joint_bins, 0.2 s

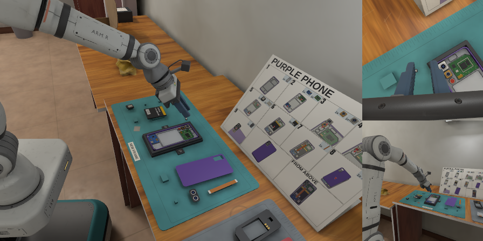R joints -19 11 109 -28 30 45, 614 134 52, 57 -6 -82, -9 -100 1, 23. Torso joints 280. Base. Camera 529 -441 513, 9 75 -66, 100 -7 6

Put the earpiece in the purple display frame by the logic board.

130 132 122 157 126 86 53 128 128 128 128
